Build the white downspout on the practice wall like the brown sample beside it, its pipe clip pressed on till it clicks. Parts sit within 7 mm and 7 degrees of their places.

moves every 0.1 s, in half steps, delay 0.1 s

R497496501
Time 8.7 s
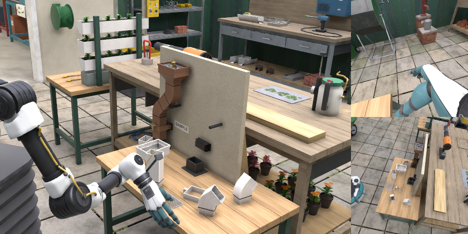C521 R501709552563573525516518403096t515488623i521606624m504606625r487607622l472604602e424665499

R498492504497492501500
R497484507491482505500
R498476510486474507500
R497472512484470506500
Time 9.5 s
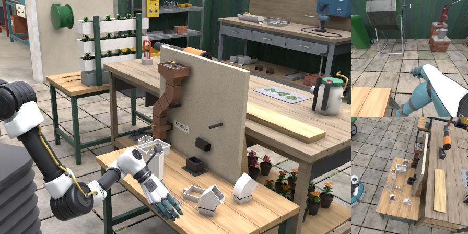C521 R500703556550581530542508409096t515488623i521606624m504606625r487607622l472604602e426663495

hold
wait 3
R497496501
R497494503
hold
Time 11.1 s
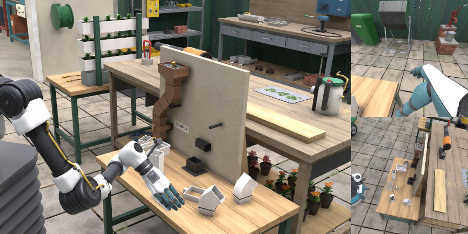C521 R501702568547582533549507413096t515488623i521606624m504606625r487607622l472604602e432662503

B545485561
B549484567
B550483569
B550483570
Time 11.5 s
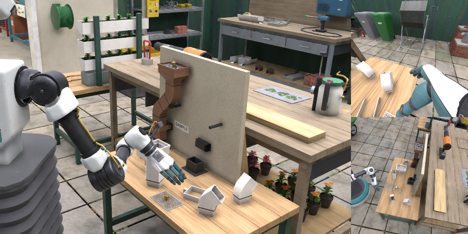C521 R501703618539582542566507425096t515488623i521606624m504606625r487607622l472604602e444662535

B548484567
B544486561
B539487554
B531489544
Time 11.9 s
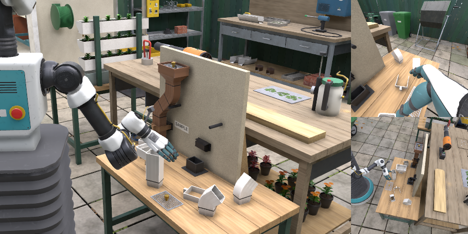C521 R491703665531582548579507439096t515488623i521606624m504606625r487607622l472604602e451662573

B523492533
B513495519
hold
hold
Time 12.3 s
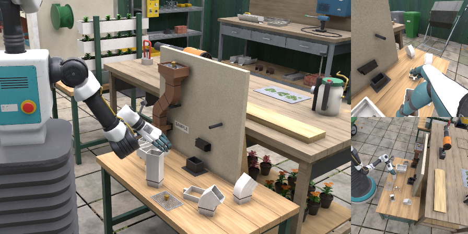C521 R483703684526582551584507446096t515488623i521606624m504606625r487607622l472604602e452662592

hold
hold
hold
hold
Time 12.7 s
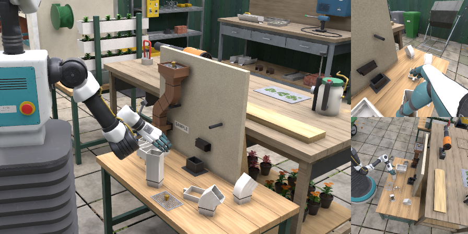C521 R483702682526582551584507446096t515488623i521606624m504606625r487607622l472604602e452662592

hold
hold
hold
R496496500493486497500t500508501i500493501m500492500r500492500l500494503
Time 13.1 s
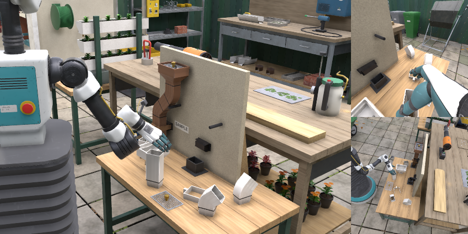C521 R483702683526582551584507446096t515488623i521606624m504606625r487607622l472604602e452662593

R493496501485474494500t500512501i500488501m500488500r500488500l500491505
R492496503480466490500t500508501i500493501m500488500r500488500
R490498502479464489500t500505500i500496500m500495500r500495500l501495502
R490498502479464489500t500506501i500497500r500497500
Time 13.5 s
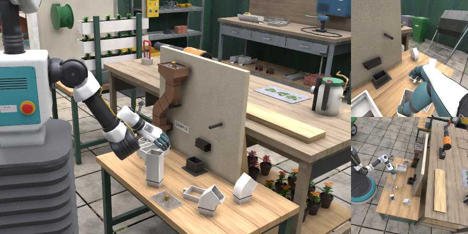C521 R482702683522586547592498460082t515498624i521596626m504594625r488594622l472596607e452662591

R490498502480464490500t501522501i500488501m500496500r500499500
R490496504480464490500t500507500i500498500m500498500
R488496504480464490500t501519499i500491501m500493500
R488498504479464487500t499489499i500504499m500501500l500499501
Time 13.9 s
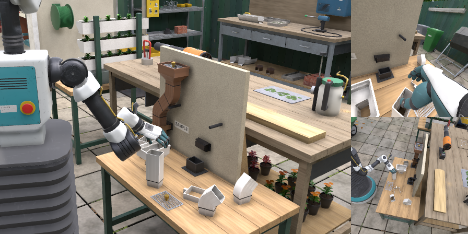C521 R480703683518590539598488485063t516512625i521589626m504591625r488593622l473594607e454662588

R488500504479464487500i500504499
R487500505481464488500l499500500
R487498505481466488500
R488500504479466487500l500501500
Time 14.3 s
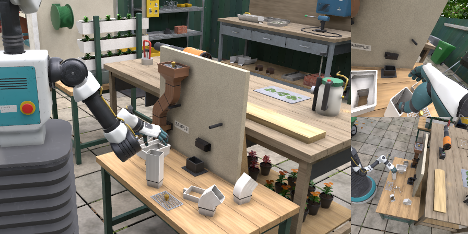C521 R478703684517594531597479511075t515503625i521592625m504592625r488593622l472593608e454661586

R488500504479466487500
R485502505481464488500
R485500505481464488500
R485502505481464488500
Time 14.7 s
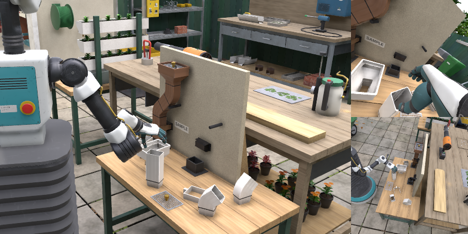C521 R476704684518596523591474533076t515502625i521592625m504592625r488593622l472594607e455661584

R487502505482466486500
R485504505482466486500
R485504505480464485500
R485504505482464486500
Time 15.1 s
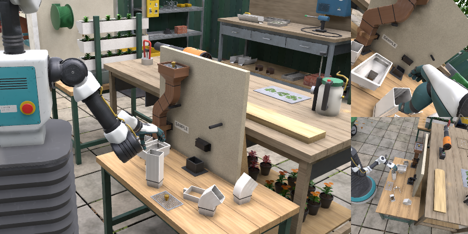C521 R474705685523596515575472560076t515502625i521592625m504592625r488593622l472594607e455661583

R485502505483464484500
R485504505483464484500
R486506503483466484500
R486506503483466484500
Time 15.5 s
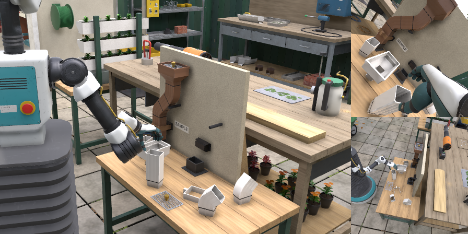C521 R472706686531595510555474579076t515502625i521592625m504592625r488593622l472594607e456660582

R488506502483466484500
R490504502485468485500
R493502501488472486500
R495500502491480490500
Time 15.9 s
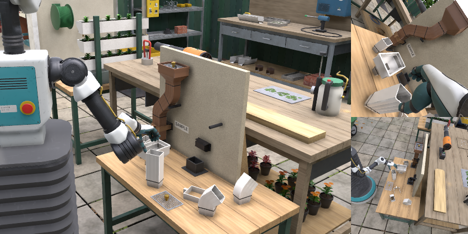C521 R470708686539592507534479592076t515502625i521592625m504592625r488593622l472594607e456660581

R496500500495488496500
hold
R498498499500498500500
hold
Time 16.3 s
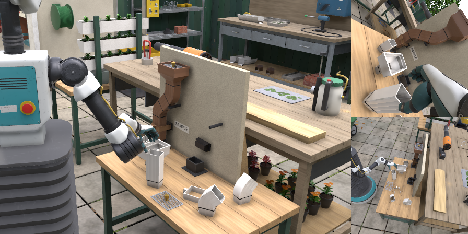C521 R470708686541591507526481595076t515502625i521592625m504592625r488593622l472594607e456660580

hold
R506520496498500499500
R515542491
R520558489
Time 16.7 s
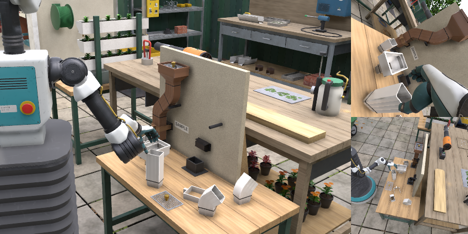C521 R471710685541591507525481595076t515502625i521592625m504592625r488593622l472594607e456660580

R520558489t500504500i500495500m500496500r500495500l500498501
R516550492t501507501m500498500l500496502
R511538494t500503500m500496500l500498501
R505520498t500509500i500495500l500498501
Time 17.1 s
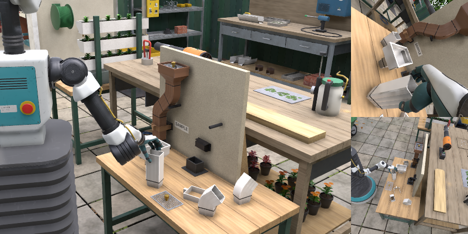C521 R475721683542591507525481595068t515506625i521588625m504590625r488589622l472591608e454661579

Rt500499499i500500501
Ri500501500
Rt500503500i500494500m500494500r500494500l500494501
Rt500512500i500490500m500488500r500488500l500488500
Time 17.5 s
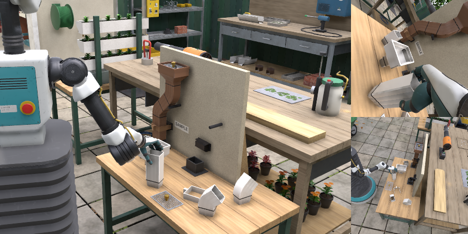C521 R475723683541591507525481595066t515507624i521587626m504588625r488588622l472590609e453662580

Ri500489500m500488500r500488500l500489500
Rt500510500i500490500m500489500r500489500l500491499
Rt501508499i500496499m500500499r500499500l500498500
Rt502520497i500492499m500499499r500498500
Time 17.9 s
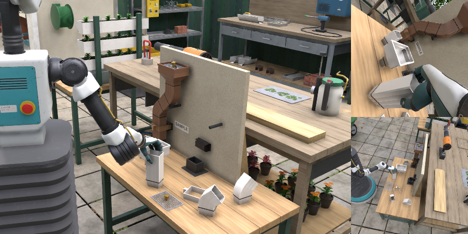C521 R475723683541591507525481595049t515513625i521577626m504576626r487576622l473576609e453662580

R498496499t502531493i500488497m500498498r500498499
R500476500t502528494m500495499r500496499
R499452502t501530493i499482497m500491498l500496500
R499426502501500498500t501529493l500498500
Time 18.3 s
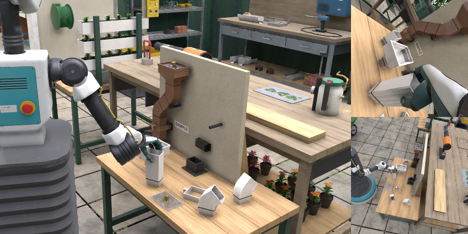C521 R475722683541591507525481595048t516516624i521579625m504579625r487577622l472578609e454661579

R498412504
R509402521500508496500l501498500
R522400541499514493500
R534400559499518491500
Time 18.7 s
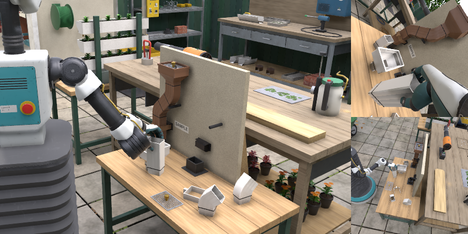C521 R477704686543590506528480594048t516515625i521578625m504577625r487577622l472576609e463655580

R540404564501516492500
R544406566503516493500
R545408564502514494500t500530492l500499500
R546406562502514494500
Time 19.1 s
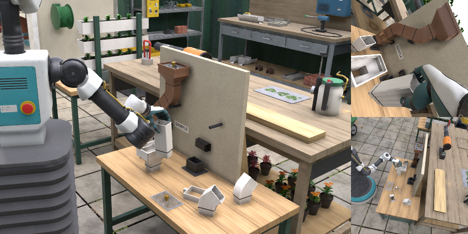C521 R485686698548588502537478590048t516515625i521578625m504577625r487576621l472576609e467651593

R547402559504514495500
R549402555503514497500
R550400551505512498500
R549398549504512500500t499530493i500483497m501493499
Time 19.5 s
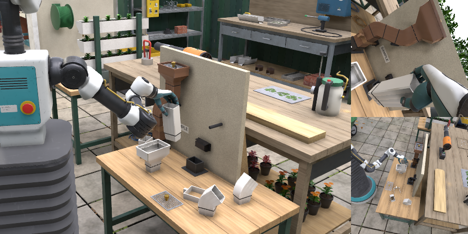C521 R495668709549587498545476586047t516515624i521578625m504577625r487577621l472576609e467647608

R549396544506512500500
R549392540506510500500
R548392535506508500500
R548394531507508503500
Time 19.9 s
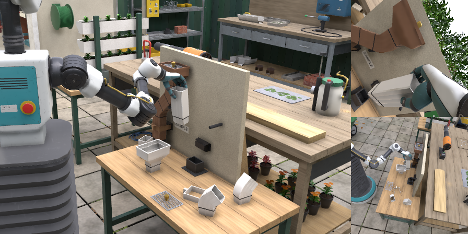C521 R505649718548588498551473582048t515515624i521578625m504577625r487577622l472576609e466640621

R548398526507508503500
R542410519507506503500
R531426513506504500500
R517454505504502500500
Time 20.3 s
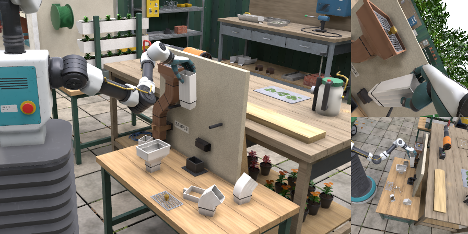C521 R514631724546589500556472578048t515515625i521578625m504577625r487577622l472576609e464631633

R504478500
Rt499530492l502498500
hold
hold
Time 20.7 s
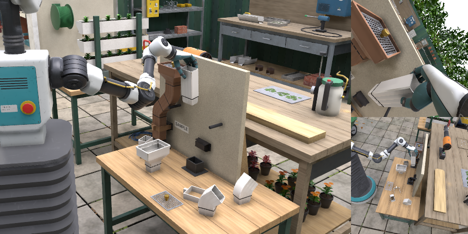C521 R516627724546589500556471577048t515515624i521578625m504577625r487577622l473576609e463628636

Rl500499500
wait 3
R495498496
R497506497e503510499
R497518497e502522501
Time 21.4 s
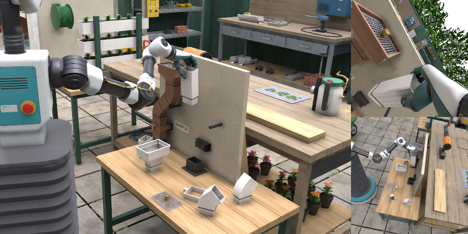C521 R516627724546589500556470577048t515515624i521578625m504577625r487577622l472576609e463628636

R499532497e504536502
R499542497e504544500
R499550497e505550498
R497552497e506552496
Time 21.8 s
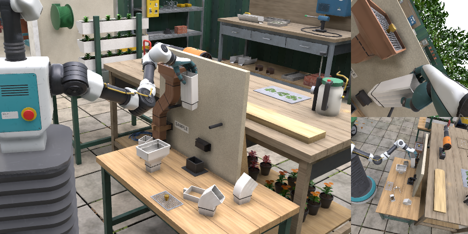C521 R516636724546589500556470577048t515515624i521578625m504577625r487577622l472576609e464635635

R497546497e507548499
R497540497e506544500
R497540497e506544500
R497542497e506544500
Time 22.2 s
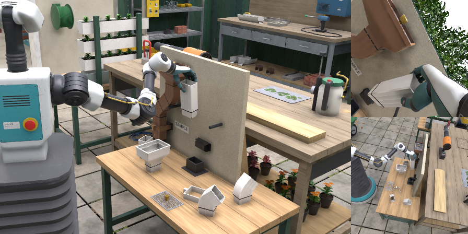C521 R516646724546589500556471577048t515515624i521578625m504577625r487577622l472576609e465645635

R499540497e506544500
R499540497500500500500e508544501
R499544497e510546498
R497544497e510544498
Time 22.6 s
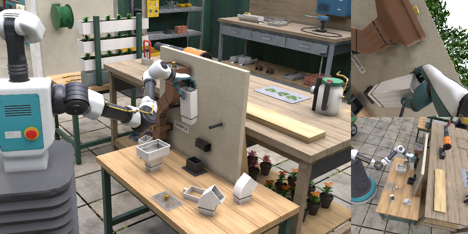C521 R516655724546589500556471577048t515515624i521578625m504577625r487577622l472576609e466654635

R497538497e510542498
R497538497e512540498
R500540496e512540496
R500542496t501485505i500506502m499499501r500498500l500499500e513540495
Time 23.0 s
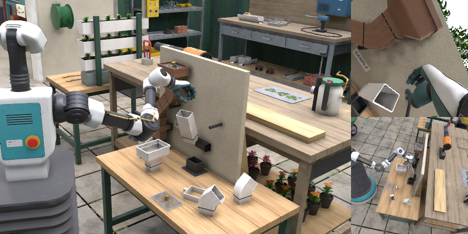C521 R516664724546589500556471577011t514541618i521563623m505571624r487574621l473575609e469662634

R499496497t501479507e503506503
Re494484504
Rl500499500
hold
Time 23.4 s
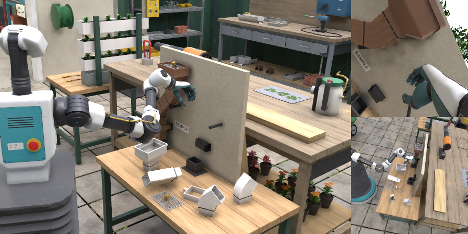C521 R516664725546589501556470577033t515523624i521571625m504571625r487572621l473574609e470665634

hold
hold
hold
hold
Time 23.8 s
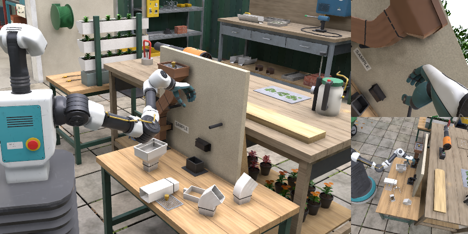C521 R516665725546589500556471577034t515522624i521571625m504571625r487572621l473574609e469665634

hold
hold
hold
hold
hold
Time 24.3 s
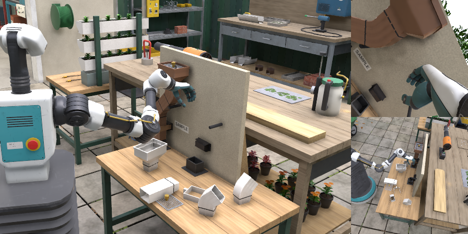C521 R516665724546589500556471577034t515522624i521571625m504571625r487572621l473574609e469665634

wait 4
B501501498
B506504491
B513508480
B521513468
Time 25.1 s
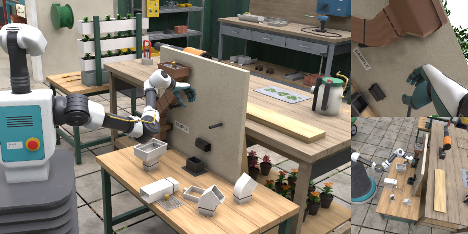C521 R517665723546589500557471577034t515522624i521571625m504571625r487572621l473574609e469665633

B528518457
B533521449
B539524440
B544526433
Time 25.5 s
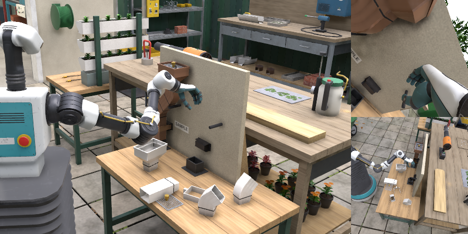C521 R524665714546589494566471569034t515522624i521571625m504571625r487572621l473574609e467665630

B548528427
B550529424
B551529422
B552529421
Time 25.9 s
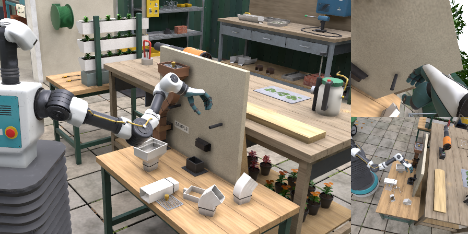C521 R536665695543589485579471554034t515522624i521571625m504571625r487572621l473574609e462665625

B551529422
B549529425
B546527430
B542525436
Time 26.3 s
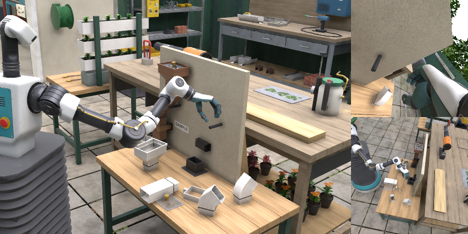C521 R544665672539589475589471534034t515522624i521571625m504571625r487572621l473574609e455665621

B536522444
B530518453
B524514463
B517511474
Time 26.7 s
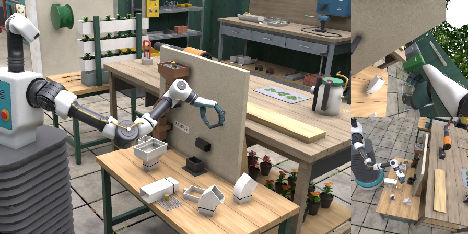C521 R545665654534589469594471518034t515522624i521571625m504571625r487572621l473574609e450664618

B509506486
hold
hold
hold
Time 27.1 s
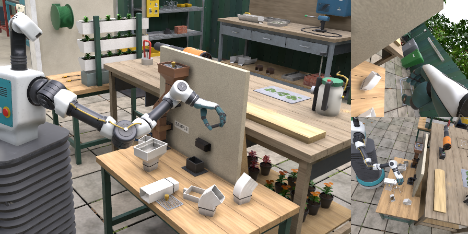C521 R546665649532589467595471514034t515522624i521571625m504571625r487572621l473574609e448664618

hold
hold
R497500501
R498516499e502516496
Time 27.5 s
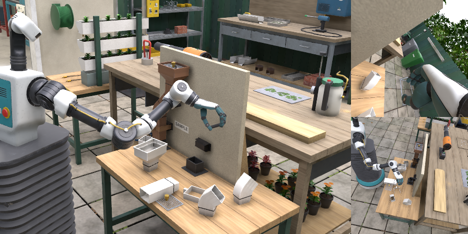C521 R546665649532589467595471514034t515522624i521571625m504571625r487572621l473574609e448665618

R497534497e505532493
R496550498499500502500e506546490
R498546499e509542484
R497534501e507534483
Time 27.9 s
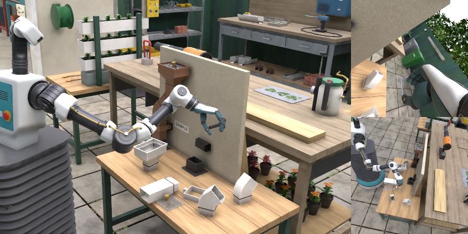C521 R546672648532589467595471514034t515522624i521571625m504571625r487572621l473574609e449670617

R496514498501500498500e505518483
R494498498
hold
hold
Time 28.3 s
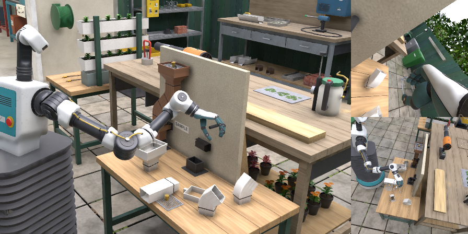C521 R546677649532589467595471514034t515522624i521571625m504571625r487572621l473574609e450674614

hold
hold
R482516508505506498500t500494500i500506500m500506500r500505501l500506500
R463538515510514496500t500482500i500518500m500518500r500517501l500517499
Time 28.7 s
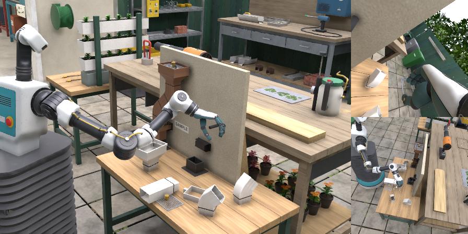C521 R546677649532589467595471514034t515522624i521571625m504571625r487572621l473574609e450674614

R447558519516520494500t500472500i500529500m500526500r500524502l500524496
R438568520518522492500t500473499m500526500r500522500l500521494
R429576520523524492500r500516499l500512495
R423580518525524491500i500506499r500509498l500506497
